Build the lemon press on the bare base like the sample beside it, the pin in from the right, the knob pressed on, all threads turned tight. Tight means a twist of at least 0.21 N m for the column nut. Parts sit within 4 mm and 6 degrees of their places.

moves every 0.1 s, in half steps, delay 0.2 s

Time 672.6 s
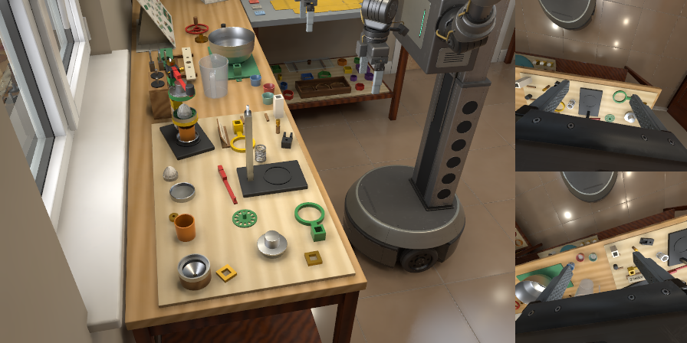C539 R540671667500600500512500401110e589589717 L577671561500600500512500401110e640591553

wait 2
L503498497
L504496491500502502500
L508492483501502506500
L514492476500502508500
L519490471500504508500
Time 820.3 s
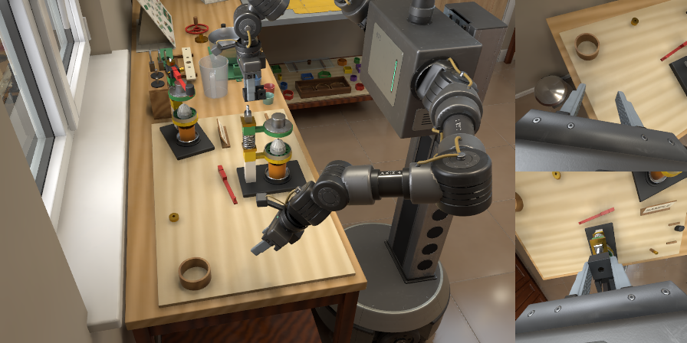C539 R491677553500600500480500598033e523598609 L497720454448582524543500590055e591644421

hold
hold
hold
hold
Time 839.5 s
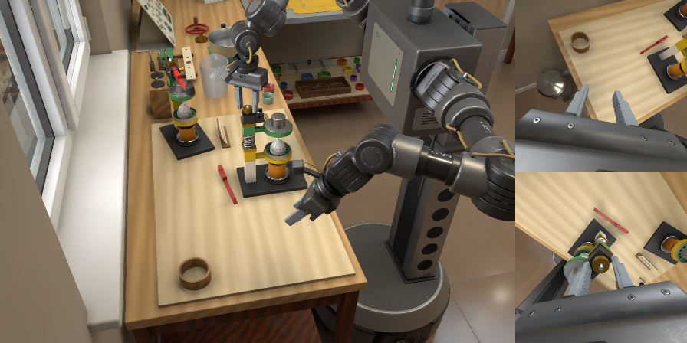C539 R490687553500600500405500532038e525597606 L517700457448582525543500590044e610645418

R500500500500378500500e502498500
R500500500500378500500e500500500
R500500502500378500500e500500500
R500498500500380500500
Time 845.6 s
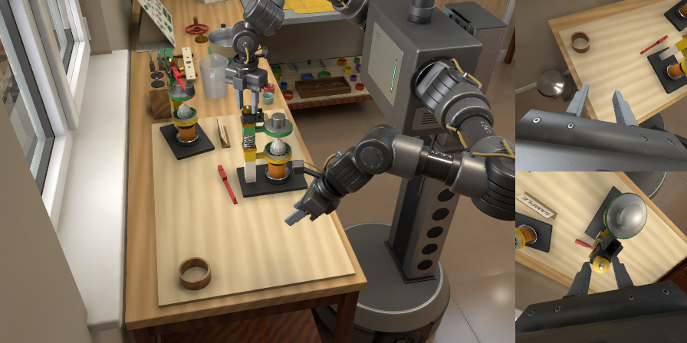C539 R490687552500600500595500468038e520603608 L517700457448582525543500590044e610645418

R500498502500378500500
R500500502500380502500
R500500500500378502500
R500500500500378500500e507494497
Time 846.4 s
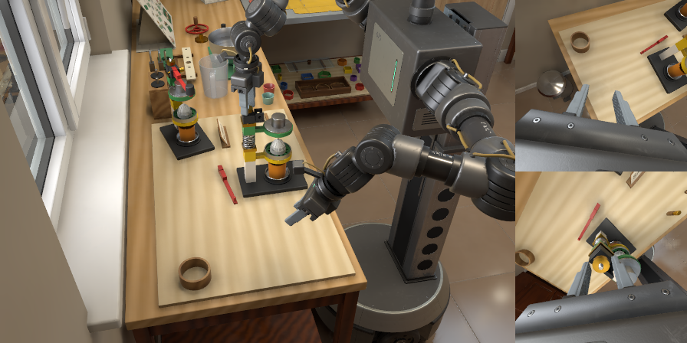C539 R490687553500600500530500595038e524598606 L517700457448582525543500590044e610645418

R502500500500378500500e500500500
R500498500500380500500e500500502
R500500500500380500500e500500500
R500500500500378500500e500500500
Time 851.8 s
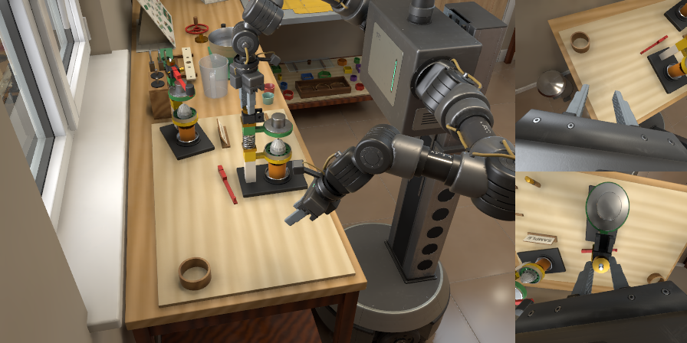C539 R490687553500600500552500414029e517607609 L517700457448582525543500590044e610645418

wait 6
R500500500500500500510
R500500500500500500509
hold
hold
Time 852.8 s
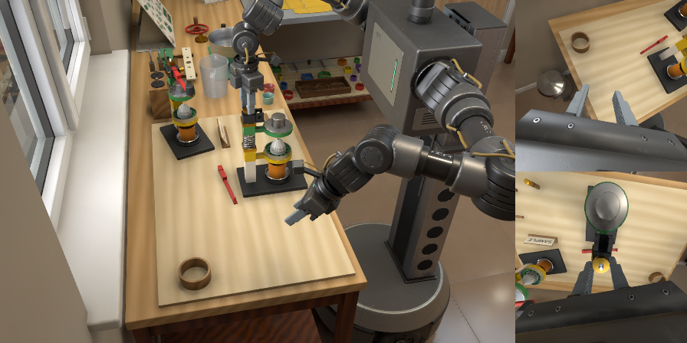C539 R490687553500600500551500414029e517608609 L517700457448582525543500590044e610645418

R500500500500474500500
R500500500500430500500
R500500500500394500500
R502500500500380500500e519472496
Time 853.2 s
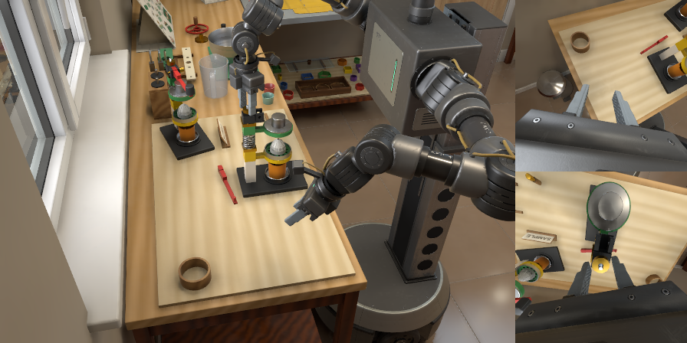C539 R490687552500600500561500420038e517607609 L517700457448582525543500590044e610645418

R502500500500378500500
R500498500500380500500
R500500500500378500500
R500500502500378500500e524474493
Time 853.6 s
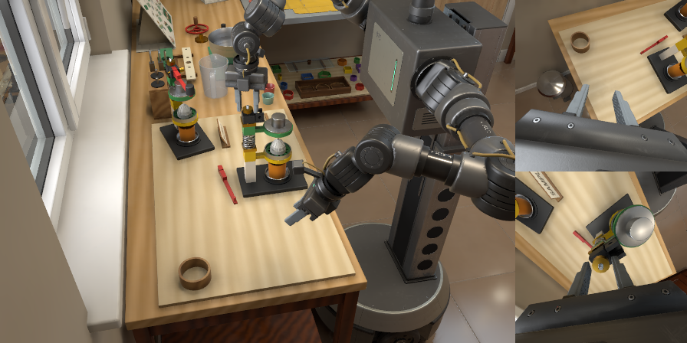C539 R490688552500600500599500490038e520603608 L517700457448582525543500590044e610644418

R500500502500380500500e517480496
R502498500500378500500e508492500
R500498500498378500500e500500502
R498500500498380500500e499500504
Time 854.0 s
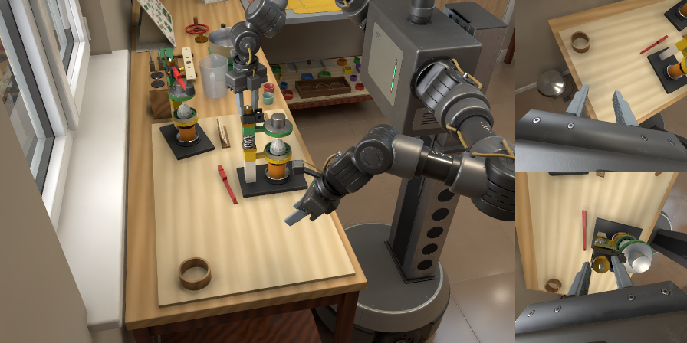C539 R490687552500600500573500568038e524598606 L517700457448582525543500590044e610645418

R498500502500378502500e502498500
R500500500500378502500e500498500
R502500500500378500500e500500500
R502500500500378500500e498502502
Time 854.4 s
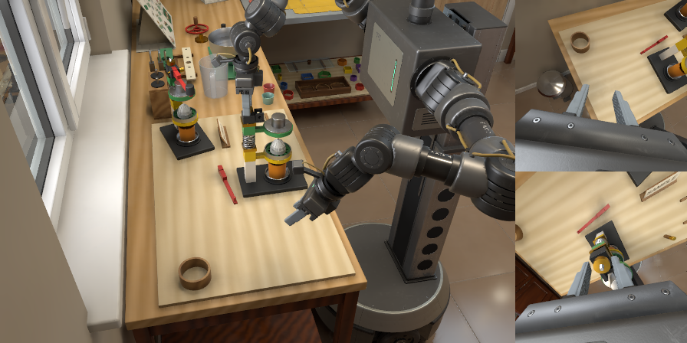C539 R490687552500600500498500600038e524598606 L517700457448582525543500590044e610645418

R500502502500378500500e500500500
R500500502500378500500e502498500
R500498500500378500500e500500500
R500498500500376500500e498502500
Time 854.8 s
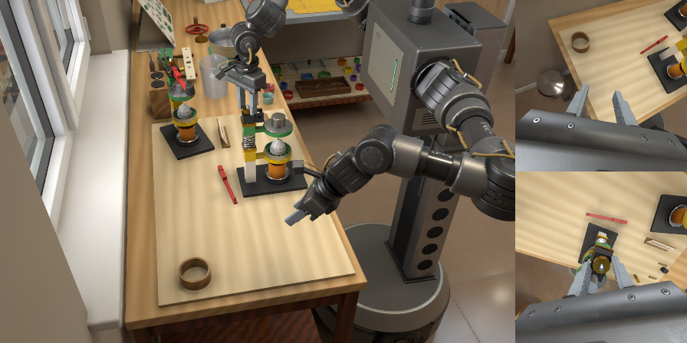C539 R490688552500600500424500565038e524598606 L517700457448582525543500590044e610645418

R500500500500376500500e500500500
R500500500500378500500e502500500
R500500500500378500500e502500500
R500498500500380500500e502498500
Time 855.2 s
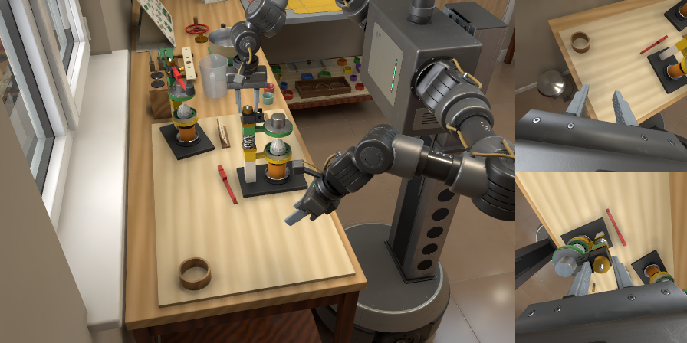C539 R490688552500600500401500485038e524598606 L517700457448582525543500590044e610644418

R500500502500378500500e500498500
R500500502500378500500
R500500502500402500500
R502500500500446500500
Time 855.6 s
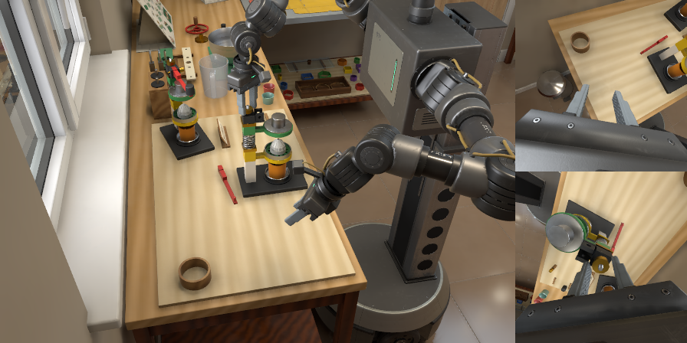C539 R490687552500600500444500417038e525598606 L517700457448582525543500590044e610645418

hold
R500500500
hold
R500500500500502500485
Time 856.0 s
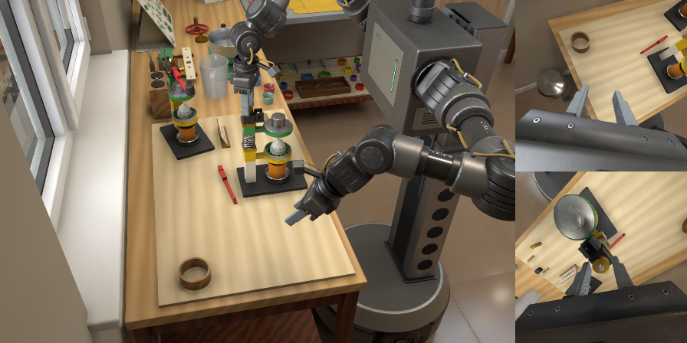C539 R490687552500600500476500403038e526596605 L517700457448582525543500590044e610644418

hold
hold
hold
R500500500500506500500
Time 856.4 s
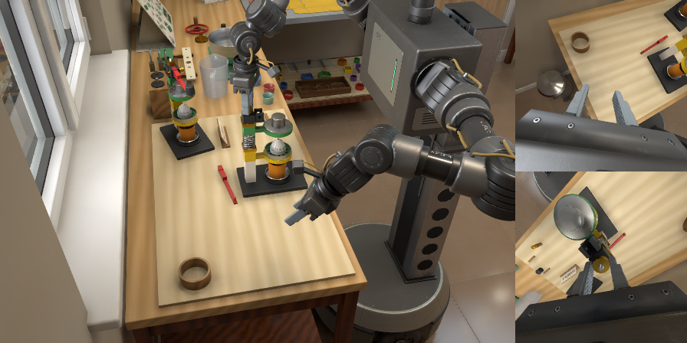C539 R490687553500600500475500403029e526596605 L517700457448582525543500590044e610644418

R500500500500546500492
R500500500500590500500
R500500500500616500500
R500500498498622500500
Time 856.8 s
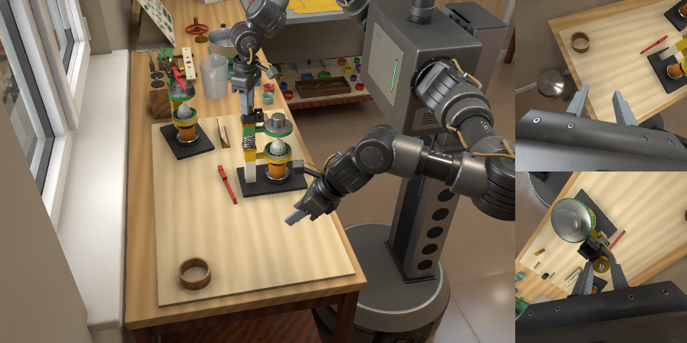C539 R490687553500600500447500415029e525598606 L517700457448582525543500590044e610645418

R500500498498624500500
R500500498500622500500
R500500498500620500500
R500500498500622500500
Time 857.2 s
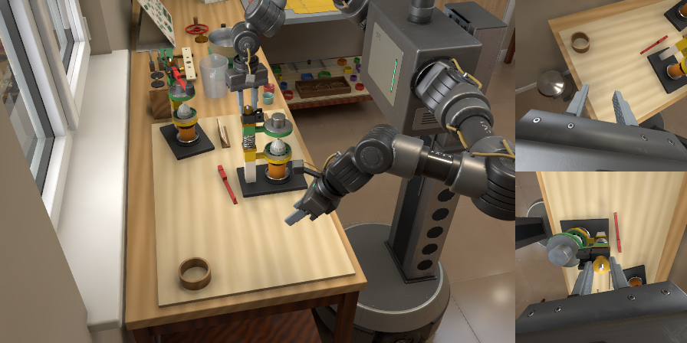C539 R490687553500600500404500473029e521601607 L517700457448582525543500590044e610644418

R500500498498622500500e486518507
R500500500498622502500e493508505
R500500500500622500500e497504503
R500500500500622500500e498502500
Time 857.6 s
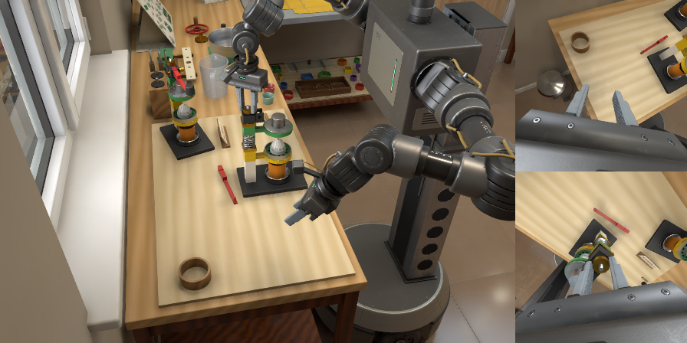C539 R490688553500600500416500554029e518606608 L517700457448582525543500590044e610645418

R500500498500622500500e500498498
R500500498500622500500e500500500
R500500498500622500500e500502500
R500500500500622500500e502500500
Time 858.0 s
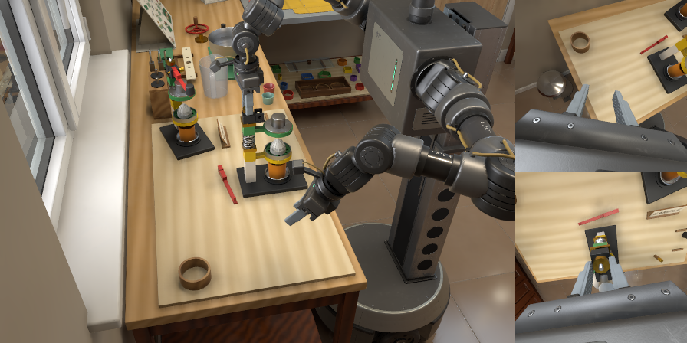C539 R490688553500600500485500599029e517606608 L517700457448582525543500590044e610645418

R500500500500622500500e502498500
R500500500500622500500e500500500
R500500500500622500500e500500500
R500500500500622500500e500500498
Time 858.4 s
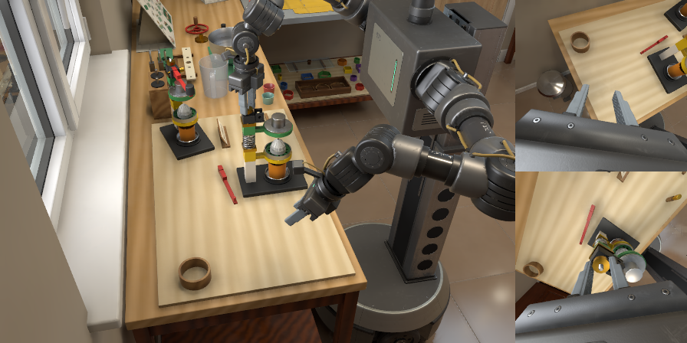C539 R490688553500600500572500570029e517606609 L517700457448582525543500590044e610645418

R500500500500622500500e498502500
R500500500500622500500e498502500
R500500500500622500500e502498498
R500500500500622500500e504496499
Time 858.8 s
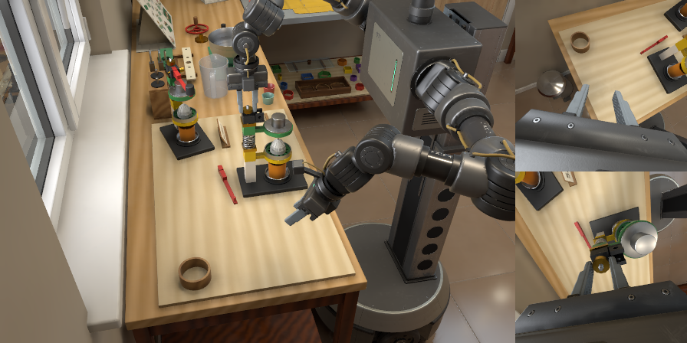C539 R490688553500600500600500503029e517607609 L517700457448582525543500590044e610645418

R500500500500622500500e500500500
R500500500500614500500
R500500500500576500500
hold
